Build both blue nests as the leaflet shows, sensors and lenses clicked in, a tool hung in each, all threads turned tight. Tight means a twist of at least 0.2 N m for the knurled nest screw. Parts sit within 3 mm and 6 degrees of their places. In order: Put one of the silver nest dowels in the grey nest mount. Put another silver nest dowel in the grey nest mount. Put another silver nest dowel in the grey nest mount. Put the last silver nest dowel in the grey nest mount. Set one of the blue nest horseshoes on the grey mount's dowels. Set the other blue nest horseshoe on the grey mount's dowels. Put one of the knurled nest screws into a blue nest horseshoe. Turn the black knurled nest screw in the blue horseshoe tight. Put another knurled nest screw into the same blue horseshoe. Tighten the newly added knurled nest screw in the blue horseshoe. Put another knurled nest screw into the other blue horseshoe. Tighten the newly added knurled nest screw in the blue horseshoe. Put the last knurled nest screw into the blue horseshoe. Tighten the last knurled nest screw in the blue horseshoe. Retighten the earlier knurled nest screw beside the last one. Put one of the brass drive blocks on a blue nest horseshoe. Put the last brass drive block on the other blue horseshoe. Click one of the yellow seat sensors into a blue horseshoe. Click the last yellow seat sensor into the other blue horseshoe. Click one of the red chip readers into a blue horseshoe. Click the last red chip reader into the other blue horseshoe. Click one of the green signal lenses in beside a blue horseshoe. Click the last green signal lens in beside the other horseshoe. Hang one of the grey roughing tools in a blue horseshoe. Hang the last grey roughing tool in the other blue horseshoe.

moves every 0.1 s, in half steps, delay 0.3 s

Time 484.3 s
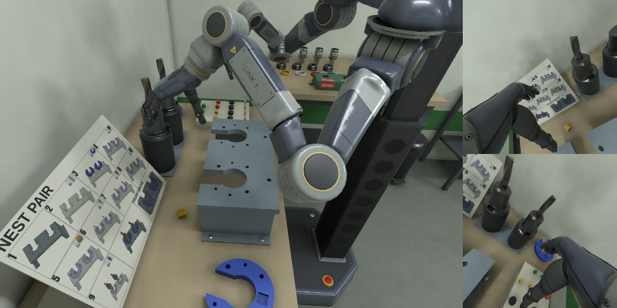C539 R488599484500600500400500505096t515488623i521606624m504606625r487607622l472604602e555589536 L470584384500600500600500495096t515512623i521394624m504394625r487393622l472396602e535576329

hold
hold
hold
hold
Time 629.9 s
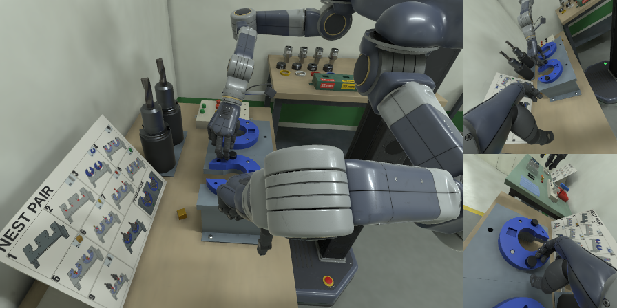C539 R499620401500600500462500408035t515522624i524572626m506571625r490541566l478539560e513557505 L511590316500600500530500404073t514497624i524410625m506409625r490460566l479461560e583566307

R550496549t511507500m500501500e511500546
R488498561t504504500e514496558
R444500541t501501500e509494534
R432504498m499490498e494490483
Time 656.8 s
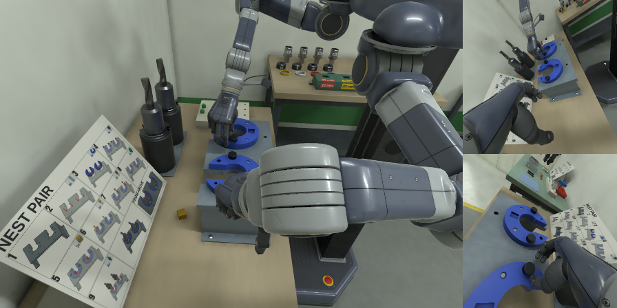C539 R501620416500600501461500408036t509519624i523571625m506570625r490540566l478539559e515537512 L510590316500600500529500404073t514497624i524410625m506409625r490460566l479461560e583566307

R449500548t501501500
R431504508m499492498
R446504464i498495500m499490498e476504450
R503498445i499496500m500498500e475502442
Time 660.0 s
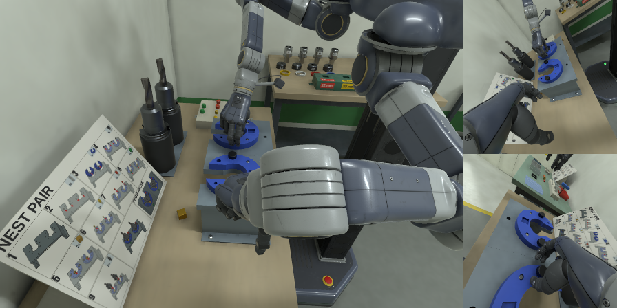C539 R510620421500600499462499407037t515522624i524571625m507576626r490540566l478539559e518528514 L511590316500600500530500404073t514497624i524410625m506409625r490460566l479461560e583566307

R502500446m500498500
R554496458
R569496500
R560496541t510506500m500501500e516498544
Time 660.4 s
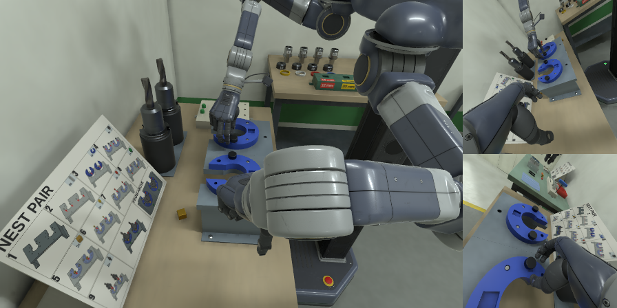C539 R499620418500600500462500407034t515523624i524571625m506570625r490540566l478539559e516529508 L510590316500600500530500404073t514497624i524410625m506409625r490460566l479461560e583566307

R501498559
R447500546t501501500e516482527
R429504507m498492498e497504494
R447504466t499500500m499491498e479514461
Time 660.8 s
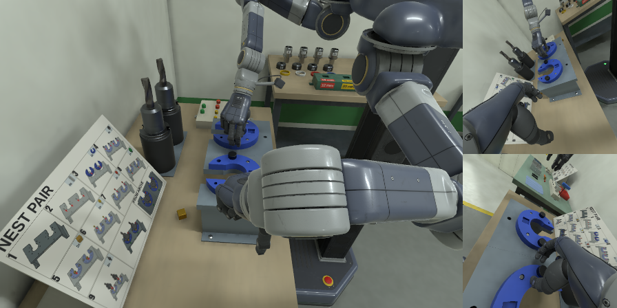C539 R510620419500600500462500407035t515521624i524571625m507571625r490540566l478539559e517529512 L511590316500600500530500404073t514497624i524410625m506409625r490460566l479461560e583566307

R503500445m500498500
R556496457
R569496500t502501500m500501500
R557496541t511506501m500501500e516498544
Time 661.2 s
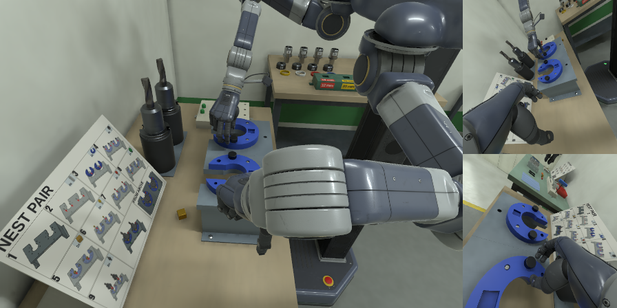C539 R499620418500600500462500407034t515522624i524571625m506570625r490540566l478539559e516529508 L510590316500600500530500404073t514497624i524410625m506409625r490460566l479461560e583566307

R501498559e523474542
R449500548t501501500e517482525
R431504508m499492498e497504494
R446504464m499491498e478518459
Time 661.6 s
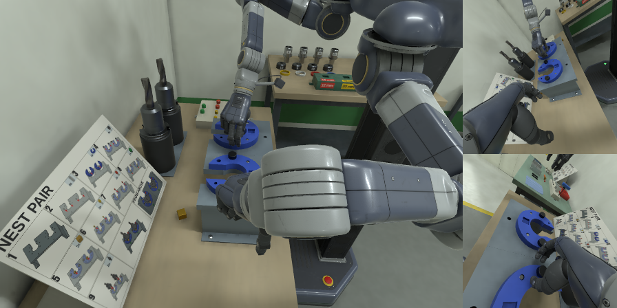C539 R510620421500600500462500407036t515522625i524571625m507575626r490540566l478539559e518527513 L511590316500600500530500404073t514497624i524410625m506409625r490460566l479461560e583566307

R503500445m500498500e478508448
R556498457e487502465
R569496500m500501500e502504507
R560496541t510506500m500501500e515502545
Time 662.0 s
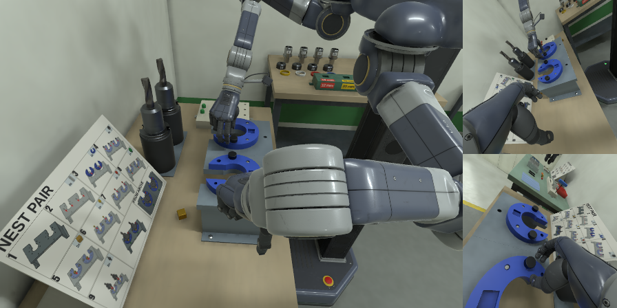C539 R499620418500600500462500407034t516523624i524571625m506570625r490540566l478539559e516528508 L510590316500600500530500404073t514497624i524410625m506409625r490460566l479461560e583566307

R501498559e522480543
R449500548t501501500e516482524
R431504508t499500500m498492498e497502494
R446504464m499490498e479516461
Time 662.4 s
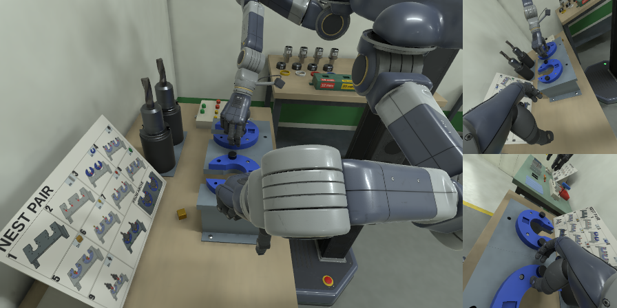C539 R510620419500600500462500407035t515521624i524571625m506571625r490540566l478539559e517529512 L511590316500600500530500404073t514497624i524410625m506409625r490460566l479461560e583566307

R503500445m500498500
R554496455
R556494474
R536494482t511506500m500501500
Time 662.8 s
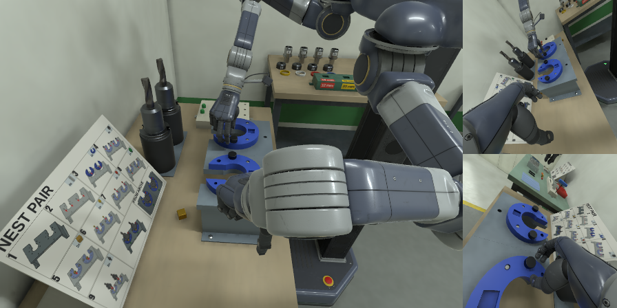C539 R499620418500600500462500407034t515522624i524571625m506570625r490540566l478539559e516529508 L510590316500600500530500404073t514497624i524410625m506409625r490460566l479461560e583566307

Rt509511500
Rt503505500
Rt500501500
Rt498499500
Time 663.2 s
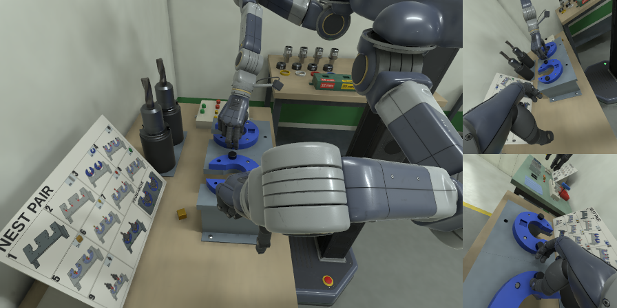C539 R508620413500600500462500407035t515521624i524571625m506571625r490540566l478539559e515530506 L511589316500600500530500404073t514497624i524410625m506409625r490460566l479461560e583566307

R503500506
R503500506t498499500
Rt498499500
hold
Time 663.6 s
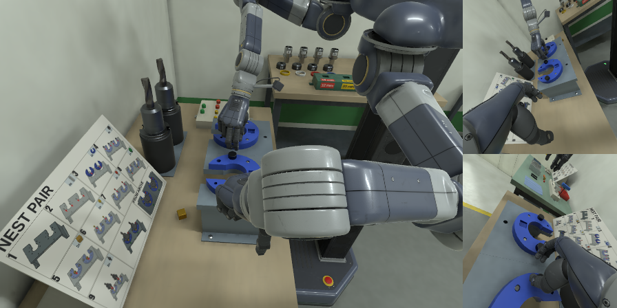C539 R507620413500600500462500407033t517524624i524571625m506571625r490540566l478539559e515530506 L510590316500600500530500404073t514497624i524410625m506409625r490460566l479461560e583566307

Rt498498500
hold
R507500515
R519500546e515492537
R515500565t499500500e523480548
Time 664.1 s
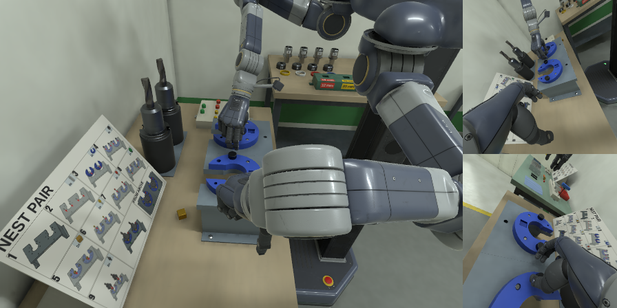C539 R507620414500600500462500408034t516522624i524571625m506571625r490540566l478539559e515530506 L511590316500600500530500404073t514497624i524410625m506409625r490460566l479461560e583566307

R473500557t501501500e520476531
R440502528e506494508
R437502484i499498500m499488498e487510476
R474502452i497492499e478510454
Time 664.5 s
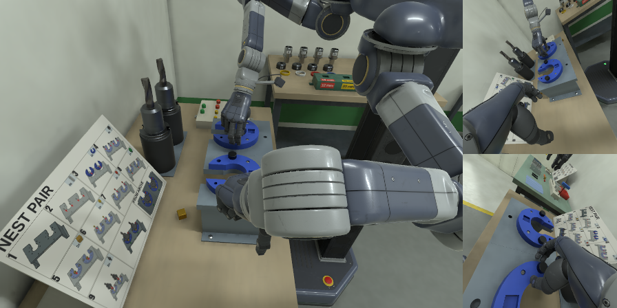C539 R509620421500600500462499407038t514521624i524571625m507577626r490540566l478539559e518528513 L510590316500600500530500404073t514497624i524410625m506409625r490460566l479461560e583566307

R532498447i499498500m500499500e481506454
R565496473m500501500e491508483
R565496521e509504528
R532496553t507507500e521490545
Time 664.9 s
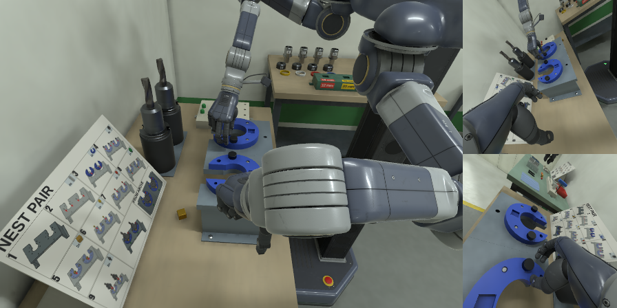C539 R500620419500600500462500407034t515522624i524572625m506570625r490540566l478539559e516528509 L510590316500600500530500404073t514497624i524410625m506409625r490460566l479461560e583566307

R474500556t502502500e520476534
R438502529t500501500e507492510
R436504486t499499500m498489498e488508478
R472502454
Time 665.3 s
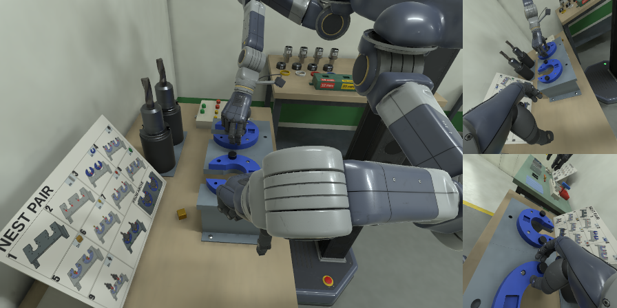C539 R509620422500600500463500407038t516523624i523571625m508580627r490540566l478539559e518526514 L511589316500600500530500405073t514497624i524410625m506409625r490460566l479461560e583566307

R532498447m500499500
R565496476m500501500
R567496523
R531498555t507507500m500501500e521490548
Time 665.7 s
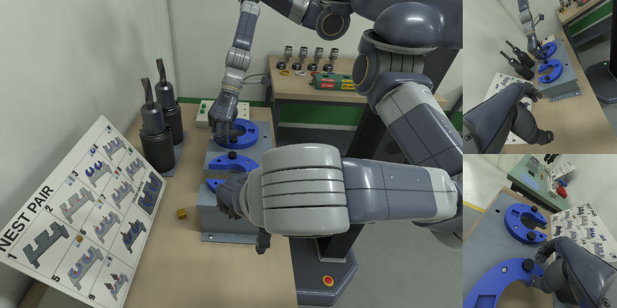C539 R500620419500600500462500407034t515522624i523571626m506570625r490540566l478539559e516528509 L510590316500600500530500404073t514497624i524410625m506409625r490460566l479461560e583566307

R473500557t502502500e520474531
R437502531m500495499e507490510
R436504486m499488498e487512476
R471502452i498492499e477514452
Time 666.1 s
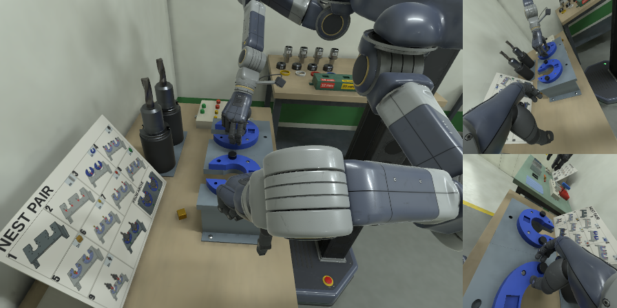C539 R510620422500600499463499407039t515522624i523571626m507580627r490540566l478539559e519526514 L511589316500600500530500405073t514497624i524410625m506409625r490460566l479461560e583566307

R530498449i500498500m500499500
R565496476m500501500
R567496523i500501500e509504528
R532496553t508506500e521488545
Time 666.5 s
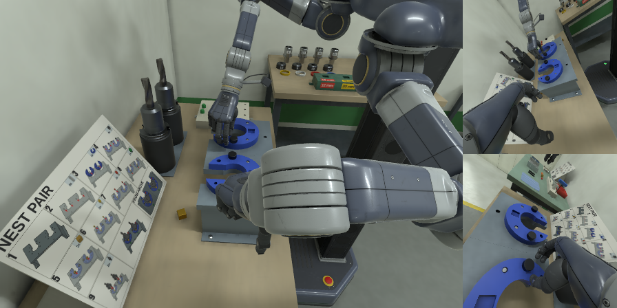C539 R500620417500600500462500407034t514522625i523571625m506570625r490540566l478539559e515528507 L510590316500600500529500404073t514497624i524410625m506409625r490460566l479461560e583566307

R473500557t502502500e522474532
R437504531t500501500e507490510
R436504486t499500500m498488498
R469502454i498493499m499495499
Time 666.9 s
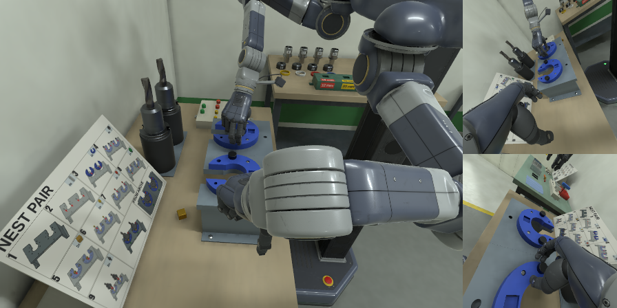C539 R509620422500600499463499407039t516522625i524571625m507579627r490540566l478539559e518526514 L511590316500600500530500405073t514497624i524410625m506409625r490460566l479461560e583566307

R530498449m500499500
R565496476m500501500
R567496523e509500525
R534496555t509506500m500501500e522486546
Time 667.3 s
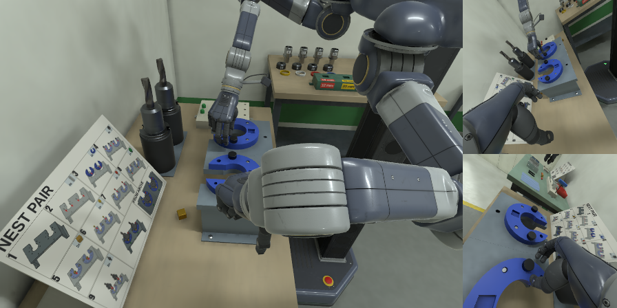C539 R500620419500600500462500407034t515522625i524572625m506570625r490540566l478539559e516528509 L510590316500600500530500404073t514497624i524410625m506409625r490460566l479461560e583566307

R473500557t502502500e522472532
R445502534e509488511
R467502496t499500500m499488498e493508490
R497502477e487512479
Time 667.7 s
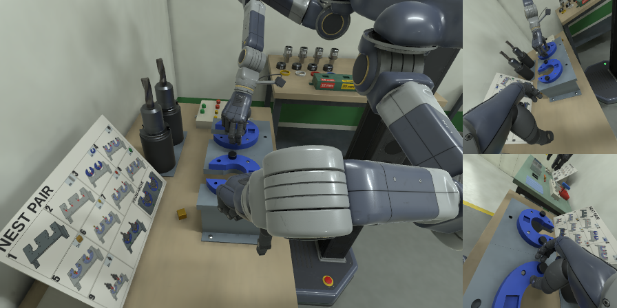C539 R510620421500600500462500407037t515522625i524571625m506576626r490540566l478539559e518527512 L511590316500600500530500404073t514497624i524410625m506409625r490460566l479461560e583566307

R510500481500502500500i498494500m500499500e490508482
Ri500499500e497500494
hold
Rm500501500
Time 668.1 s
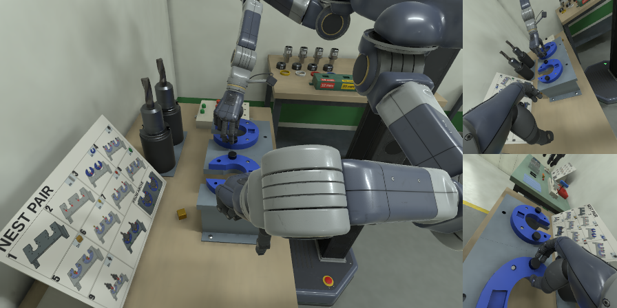C539 R504620420500600500462500407034t515522625i524571625m506570625r490540566l478539559e517527511 L510590316500600500529500404073t514497624i524410625m506409625r490460566l479461560e583566307

hold
R501500501
R501500499
hold
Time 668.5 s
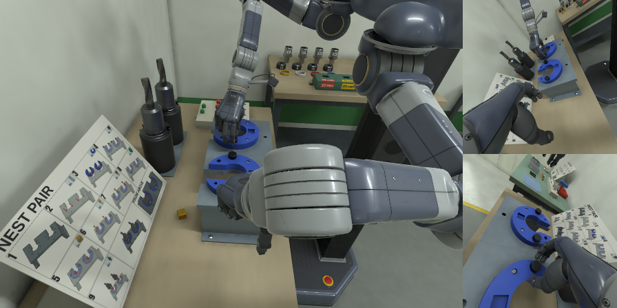C539 R505620420500600500462500408034t515522625i524571625m506571625r490540566l478539559e517527511 L511590316500600500530500404073t514497624i524410625m506409625r490460566l479461560e583566307

hold
hold
R504500499t500506500i500495500m500495500
R506500497
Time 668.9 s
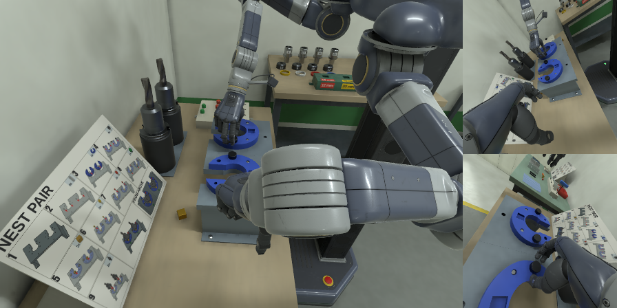C539 R504620420500600500462500408034t515522625i524571625m506571625r490540566l478539559e517527510 L511590316500600500530500404073t514497624i524410625m506409625r490460566l479461560e583566307

Rt500506500i500495500m500495500
Rt500500499i500495500m500495500
Rt500500499i500495500m500495500
Ri500495500m500495500
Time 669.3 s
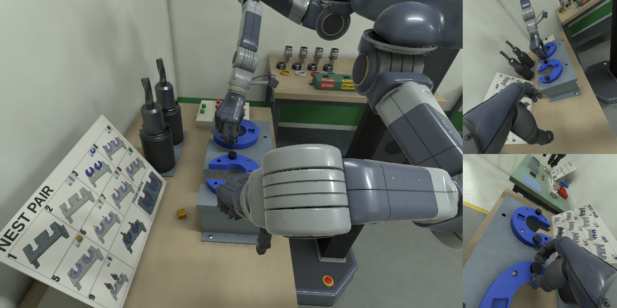C539 R505620419500600500462500408026t515526625i524566625m506567625r490540566l478539559e517528510 L510590316500600500530500404073t514497624i524410625m506409625r490460566l479461560e583566307

Ri500495500m500495500
Ri500499500m500499500
R503500503500504500500t501515497i499494498m500494497r500500499l501500499
R503500503500510500500t503529491i497487495m499488494r500500497l501500497
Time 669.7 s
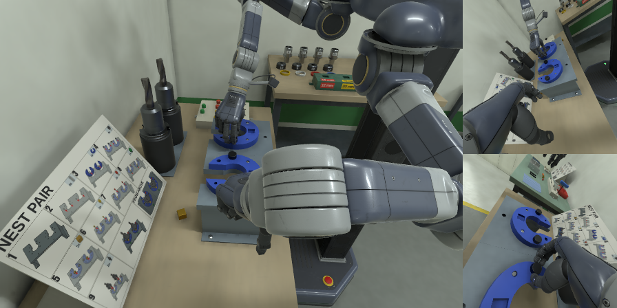C539 R505620419500600500462500408022t515525624i524562626m506562626r490540566l478539559e517528510 L510590316500600500530500404073t514497624i524410625m506409625r490460566l479461560e583566307

R503498503500516500500t505538484i496482492m499483491
R503498500500520500500r500500497
R501498501499520501500t506537483i497480491m499481490r500500497l500500498
R500498500499520501500i498480492l500500498
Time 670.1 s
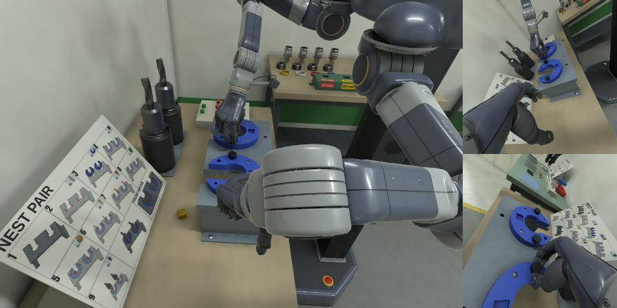C539 R505620419500600500455500411018t513528624i523560625m506561625r490540564l479540557e516530511 L511590316500600500530500404073t514497624i524410625m506409625r490460566l479461560e583566307

R499498501500518500500t508537483r500500497l500501498
R500498500500512500500m504485493r500500497l501501498
hold
Ri492479490m504488494r500501497l500501498
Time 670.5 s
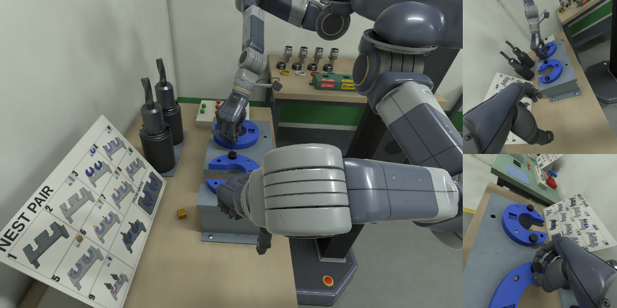C539 R505620419500600500442500418013t513530623i527559625m500556623r490540561l479540555e516535512 L511590316500600500530500404073t514497624i524410625m506409625r490460566l479461560e583566307

R506498494500500500500
Ri493476489l500501498
Rm501489494r500501499l500501499
Rt503528490i503479492m500492496
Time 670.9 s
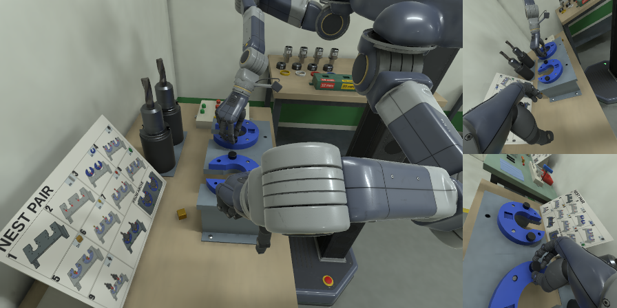C539 R504620420499600501440500420015t515529624i519563626m505555623r490541557l479541552e516536512 L510590316500600500530500404073t514497624i524410625m506409625r490460566l479461560e583566307

Rt501510498i503493498m500497499
Rt500499500i500501500m499501500r500499501l500499501
Rt500498499i499503500m500503500
Rt500498499i499504500m500504500
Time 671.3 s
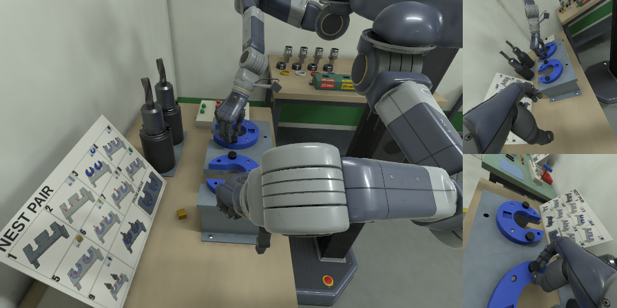C539 R504620420499600501440500420016t515528624i519563626m505555623r490542556l478542551e516536512 L510590316500600500530500404073t514497624i524410625m506409625r490460566l479461560e583566307

Rt501498500i499504500m500504500
Rt501491500i501511500m500516501r500500502l500500502
Rt501489501i502510500m501520501r499501505l500500503
Rt500493501l500499503
